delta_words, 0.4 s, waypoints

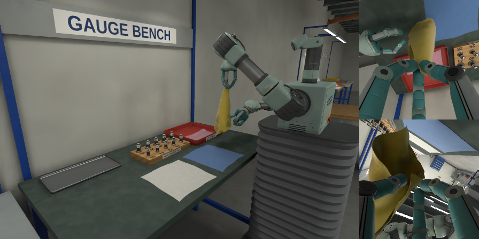R 344 365 1289, -64 26 -72, 75 0 -66, 16, tips 0 -29 146, 9 5 147, -9 5 147. L 281 137 1248, 0 100 0, -45 0 -89, 4, tips 0 9 147, 9 -6 147, -8 -6 147. Base. Camera 1372, 0 26 97, 100 0 0

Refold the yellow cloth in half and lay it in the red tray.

R left 23 near 26 tipaway 0 close 1t500500500i500500500m501499500 L right 0 close 2t500498499i500501500m500501500 B500500500
